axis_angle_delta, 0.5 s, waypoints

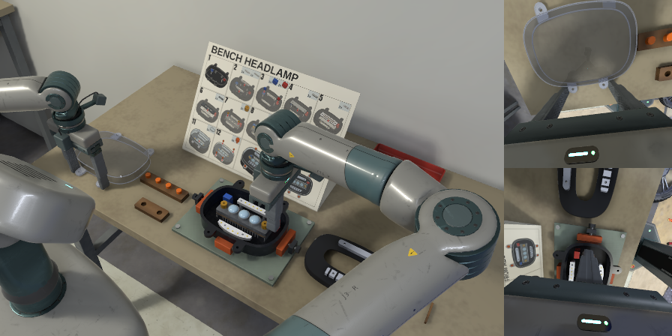R 506 -56 64, -1 -1 -100, -99 -10 1, 0. L 365 429 15, 0 0 -100, 10 -99 0, 98. Camera -14 -396 840, 57 44 -70, 63 -78 2

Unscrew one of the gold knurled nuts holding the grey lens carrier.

right position: -1.6 -0.1 0.0; rotation: 0.93 -0.31 0.19 0.8
left position: 0.0 0.3 0.0; rotation: -0.40 -0.83 0.39 0.2; gripper: 8.7
